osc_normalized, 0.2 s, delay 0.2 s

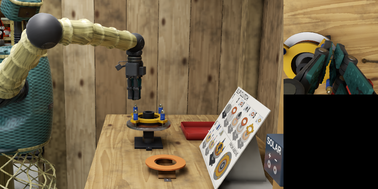R 635 -112 201, 0 0 -100, 23 97 0, 8. Base. Camera 881 -1688 512, -13 97 -19, 99 14 1

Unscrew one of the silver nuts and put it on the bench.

[-0.071, 0.116, -0.070, -0.002, 0.000, -0.584, 1.00, 0.000, 0.000, 0.000]
